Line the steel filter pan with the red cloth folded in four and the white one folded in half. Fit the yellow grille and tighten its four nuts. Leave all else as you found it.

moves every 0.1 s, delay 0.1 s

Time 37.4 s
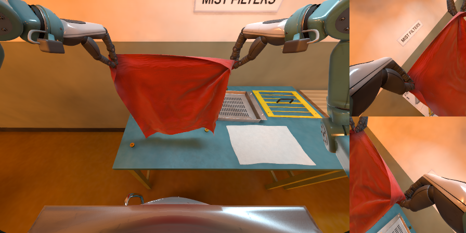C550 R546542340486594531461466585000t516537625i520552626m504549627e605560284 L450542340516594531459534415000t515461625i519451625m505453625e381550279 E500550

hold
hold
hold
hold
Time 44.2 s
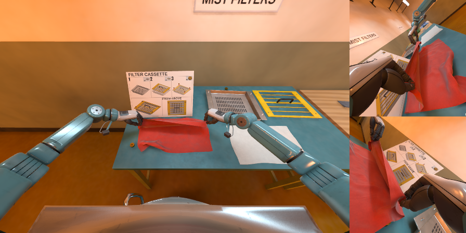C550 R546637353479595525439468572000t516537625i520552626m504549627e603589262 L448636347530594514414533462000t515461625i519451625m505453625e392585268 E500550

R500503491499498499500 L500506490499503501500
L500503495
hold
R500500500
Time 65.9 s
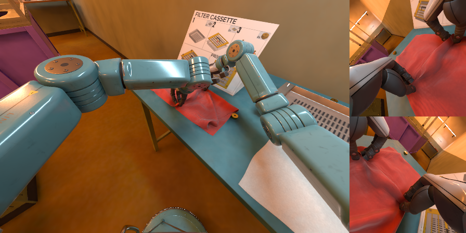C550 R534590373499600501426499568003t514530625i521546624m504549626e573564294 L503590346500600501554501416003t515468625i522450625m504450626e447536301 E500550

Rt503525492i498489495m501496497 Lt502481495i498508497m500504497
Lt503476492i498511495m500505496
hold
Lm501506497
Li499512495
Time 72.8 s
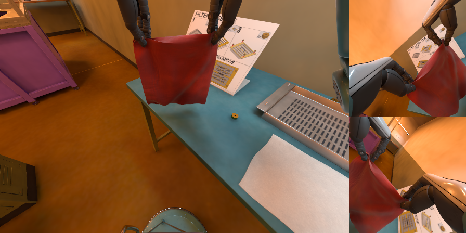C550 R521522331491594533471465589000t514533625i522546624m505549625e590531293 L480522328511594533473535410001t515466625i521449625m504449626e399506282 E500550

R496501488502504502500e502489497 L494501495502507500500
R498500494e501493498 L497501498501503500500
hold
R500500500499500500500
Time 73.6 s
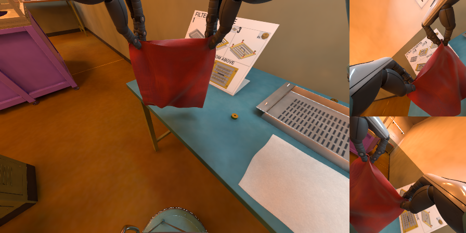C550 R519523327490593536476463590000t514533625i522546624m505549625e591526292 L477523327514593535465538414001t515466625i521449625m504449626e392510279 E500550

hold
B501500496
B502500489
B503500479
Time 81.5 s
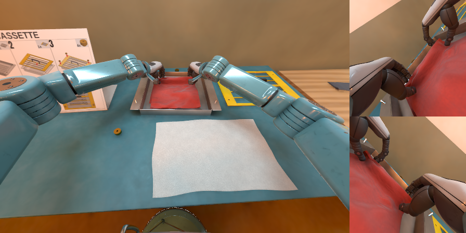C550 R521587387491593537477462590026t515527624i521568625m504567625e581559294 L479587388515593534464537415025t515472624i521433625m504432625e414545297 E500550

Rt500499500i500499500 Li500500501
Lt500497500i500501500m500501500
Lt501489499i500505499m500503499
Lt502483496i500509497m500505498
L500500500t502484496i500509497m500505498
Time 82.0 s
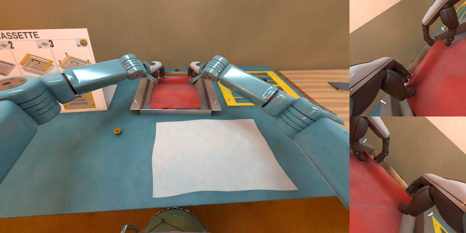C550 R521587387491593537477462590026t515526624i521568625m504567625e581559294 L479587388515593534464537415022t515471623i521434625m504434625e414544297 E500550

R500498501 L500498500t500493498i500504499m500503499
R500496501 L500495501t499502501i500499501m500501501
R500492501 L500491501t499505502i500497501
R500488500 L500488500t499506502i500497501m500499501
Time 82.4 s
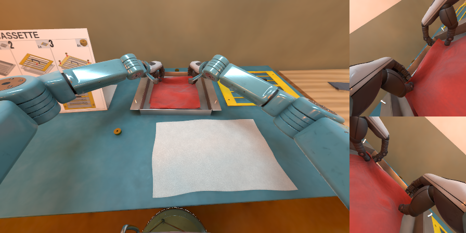C550 R521587387491593537477462590027t515526624i521568625m504567625e581558294 L479587388515593534464537415005t516459621i521440623m504438624e414544297 E500550

R502483495e507490501 L498484495t500505502i500498501
R504480489 L496480489
R506478480 L493477480t500503501i500499501
R508475472 L491475472e474485489
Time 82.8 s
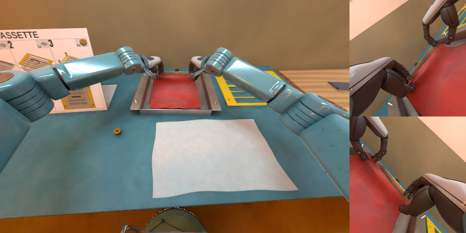C550 R522580385491593537477462590027t515526624i521568625m504567625e583555294 L478580385515593535464538415013t516466623i521437625m504437625e411541296 E500550

R510474466 L490474467t500506501i500497501m500497501
R510473464 L489474464t500507501i500497500m500495501
R510474463 L489474463i500497500
R510474463e523487489 L489474463m500498500
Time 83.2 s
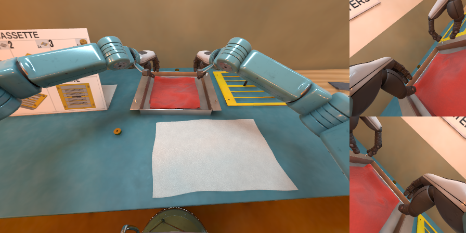C550 R526569371491592537478462590027t515526624i521568625m504567625e593552290 L474569372515593535464538415021t515471624i521434625m504435625e399535291 E500550

R510476466 L490476467
R508480471 L491480472
R505486480 L494486480
R503491488 L496491487e493492493
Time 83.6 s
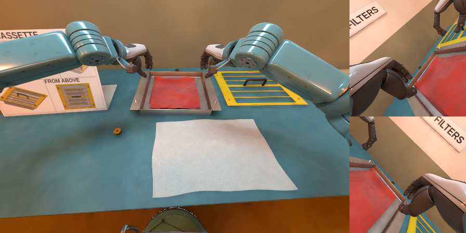C550 R530559357491592537478462590027t515526624i521568625m504567625e602547286 L470559358515593535464538415025t515474625i521433625m504433625e390531284 E500550

R502496495
L500499499
hold
L500500500
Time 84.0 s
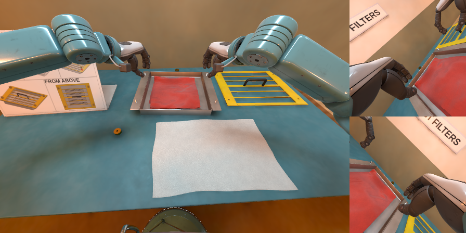C550 R531556354491593537477462590027t515526624i521568625m504567625e603546285 L469556355515593535464538415025t515474625i521433625m504433625e388529282 E500550

hold
hold
R500500499
R499499499
hold
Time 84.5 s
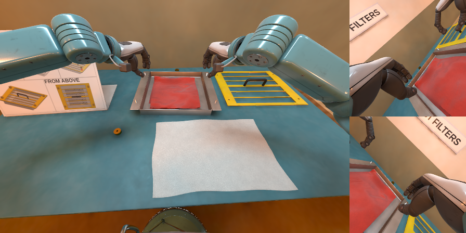C550 R531556353491593537477462590027t515526624i521568625m504567625e603546285 L469556354515593534464537415025t515474625i521433625m504433625e388529282 E500550

hold
hold
R498501499499502501500t500494500i500506500m500506500 L500500502500501501500t500505500i500495500m500495500
R495501498498504501500t500489500i500512500m500512500 L499501503499502501500t500511500i500489500m500489500
R491502496497507500500t500486500i500514500m500515500 L498502506497503502500t500515500i500485500m500485500
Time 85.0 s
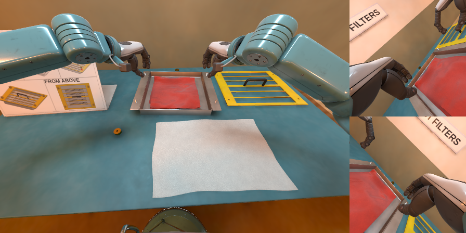C550 R530556353491593536479463590029t515525624i521569625m504569625e603546285 L469556355514593534463537415027t515474625i521432625m504432625e389529282 E500550

R487503495495511500500i500510500 L498503508496504503500
R483504493494514501500t500494500 L498503510495505503500
R481504492493515502500 L498504511494506503500
R481505492493516502500 L497504512494507504500
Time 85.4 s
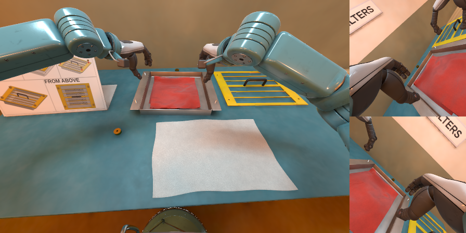C550 R525558351495595531493469595057t515511624i521583625m504583625e595545290 L468558358513595528457531415056t515489625i521417625m504417625e390528284 E500550

R481505492493517501500 L497504512494507504500
R480505492492517501500e465491513 L497505512494507504500
R480504492492516501500e467486511 L497505512494506504500
R481504492493516501500e468484509 L497505512494506504500
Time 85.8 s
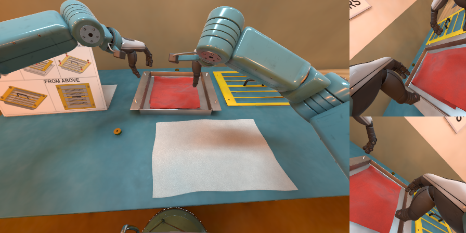C550 R517560347499598521517480596058t515511624i521583625m504583625e580543297 L467560362510598518447520418057t515489625i521417625m504417625e395527287 E500550

R481504491493516501500e469484507 L498505513494506504500
R481504491493516501500e468484505 L497504513495507504500
R481504492493516501500e471482502 L497504512495507504500
R483504493493515501500e475480500 L497504510495506503500
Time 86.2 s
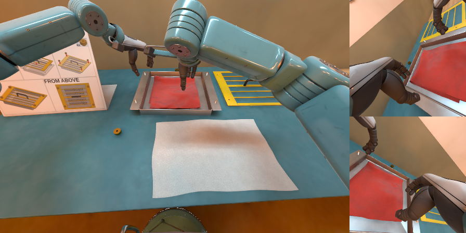C550 R509561343501599510540490591058t515511624i521583625m504583625e567536300 L465562367505600509438510422057t515489625i521417625m504417625e401527291 E500550

R486503494494513501500e479481499 L498504509495504503500
R490503496496509501500e485487499 L499503507497503502500
R494502497498505501500e492492499 L500501504498502501500
L500500501499501501500
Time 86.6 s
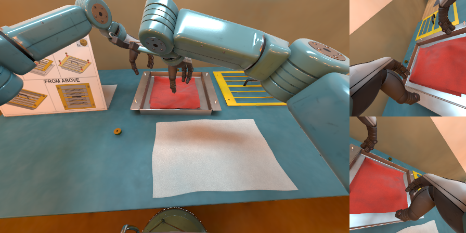C550 R503563340501600502557498582058t515511624i521583625m504583625e557529300 L464563371501600501433502426057t515489625i521417625m504417625e408528294 E500550

L500500500
hold
hold
B499501498
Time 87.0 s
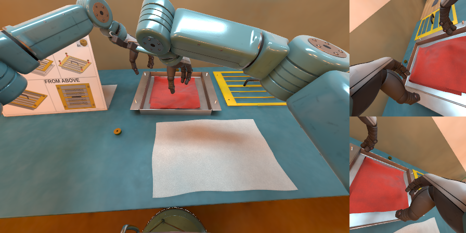C550 R502563340500600501558499581058t515511624i521583625m504583625e556528300 L464564371501600500432501427057t515489625i521417625m504417625e409528295 E500550

B495505490
B490510479
R499499499 B486516468
B481521458
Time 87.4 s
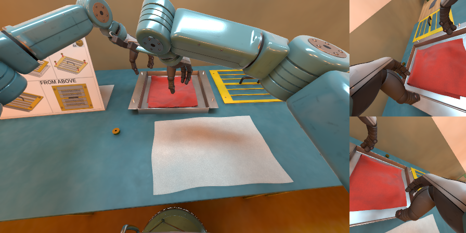C550 R502563340500600501558499581058t515511624i521583625m504583625e556528301 L464564371501600500432501427057t515489625i521417625m504417625e409528294 E500550

B477526449
B474530441
B472533434
B470535429
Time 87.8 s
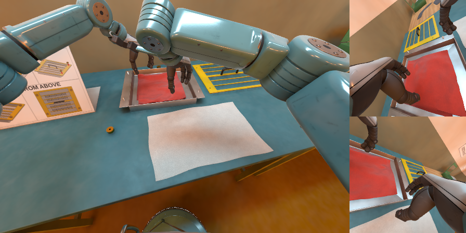C550 R502563340500600501558499581058t515511624i521583625m504583625e555528303 L464564371501600500432501427057t515489625i521417625m504417625e408528294 E500550

B469537426
B468538424
B468539424
B468538425
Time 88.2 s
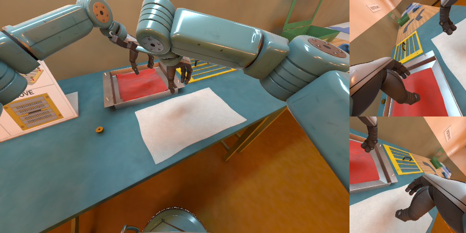C550 R502563340500600501558499581058t515511624i521583625m504583625e555528304 L464564371500600500432501427057t515489625i521417625m504417625e408528294 E500550

B469536428
B471533433
B474530439
B477527447
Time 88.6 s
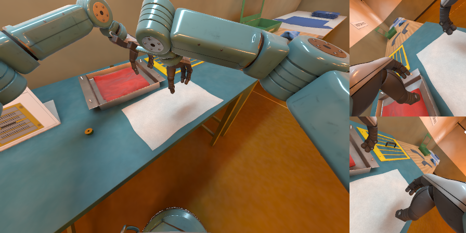C550 R502563340500600501558499581058t515511624i521583625m504583625e556528303 L464563371500600501432501427057t515489625i521417625m504417625e409528294 E500550

B481523455
B485517465
B489512475
B493507486
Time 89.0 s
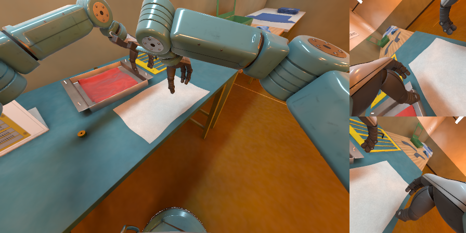C550 R502563340500600501558499581058t515511624i521583625m504583625e556528301 L464564371500600501432501427057t515489625i521417625m504417625e409528295 E500550

hold
hold
hold
hold
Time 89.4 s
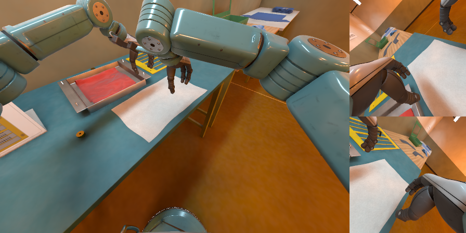C550 R502563340500600501558499581058t515511624i521583625m504583625e556528300 L464564371501600501432501427057t515489625i521417625m504417625e409528295 E500550

hold
R500505500 L500504500
R500511500e502499500 L501510500
R501519500e504497500 L501520500
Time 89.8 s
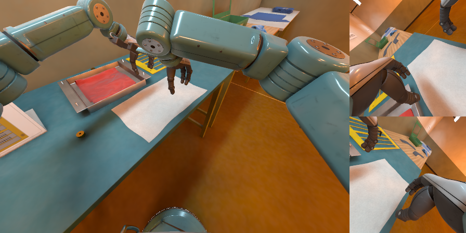C550 R502565340500600501558499581058t515511624i521583625m504583625e556528300 L464565371501600501432501427057t515489625i521417625m504417625e409528295 E500550

R501525500500501500500e505495499 L501527500
R501530500e503495499 L501530501500501500500
R501529500e501500500 L501528501
R502522500 L501522500
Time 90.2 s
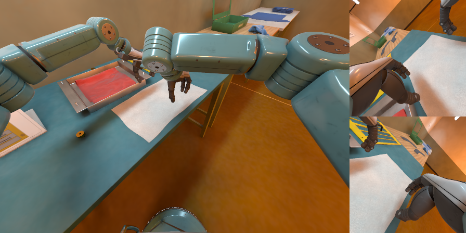C550 R502576340501600501559499581058t515511624i521583625m504583625e558527300 L465576372501600501431501427057t515489625i521417625m504417625e408533295 E500550

R501514500 L501514500
R500507500 L500506500
hold
hold
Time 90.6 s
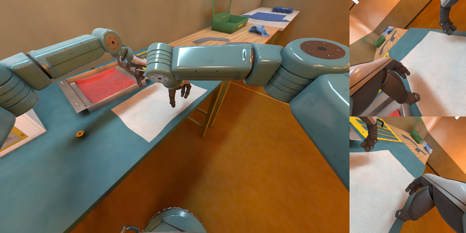C550 R502581340500600501559499581058t515511624i521583625m504583625e558529300 L465581372501600501431501427057t515489625i521417625m504417625e408536295 E500550

hold
R500503500 L500504500
R499507500 L500508500
R498514500 L499514500
R498518500 L498518500
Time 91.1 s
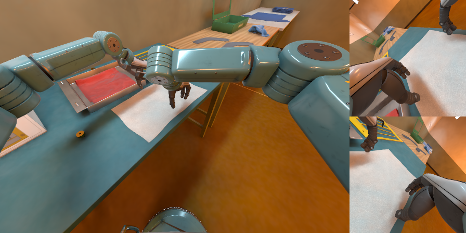C550 R502583340500600501559499581058t515511624i521583625m504583625e558530300 L465583372501600501431501427057t515489625i521417625m504417625e408537295 E500550

R498518500 L498518500
R499515500 L498515500
R499510500 L499510500
R500505500 L500505500
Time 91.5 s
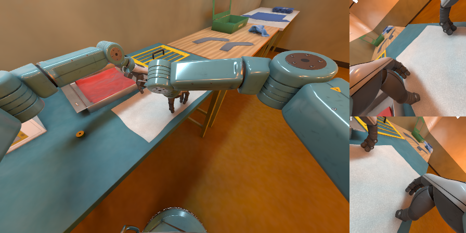C550 R502590340500600501559499581058t515511624i521583625m504583625e557534300 L464590372501600500431501427057t515489625i521417625m504417625e407541295 E500550

R500502500 L500502500
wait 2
Rt500506500i500495500m500495500 Lt500493500i500505500m500505500
hold
Rt500506500i500495500m500495500 L500501500i500505500m500505500
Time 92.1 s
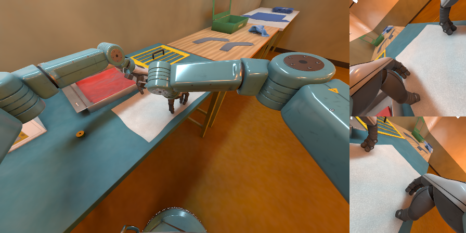C550 R501591340500600501559499581056t515511624i521582625m504583625e557535301 L464591372501600501431501427056t515489625i521418625m504418625e408541295 E500550

Rt500505500i500495500m500495500 Lt500495500i500505500m500505500
Ri500495500m500495500 Lt500496500i500505500m500505500
Rt500504500i500495500m500495500 Lt500496500i500505500m500505500
Rt500504500i500495500m500495500 Lt500496500i500505500m500505500
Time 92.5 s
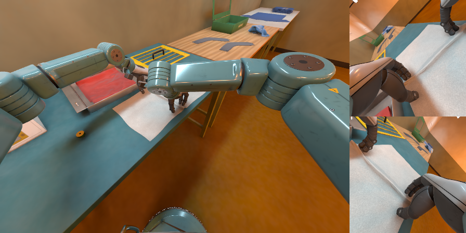C550 R501591340500600501559499581044t515517624i521575625m504576625e557535301 L464591372500600501431501427043t515483625i521425625m504424625e408541295 E500550

Rt500504500i500495500m500495500 Lt500495500i500505500m500505500
Rt500504500i500495500m500495500 Lt500495500i500505500m500505500
Rt500505500i500495500m500495500 Lt500495500i500505500m500505500
Rt500505500i500495500m500495500 Lt500495500i500505500m500505500
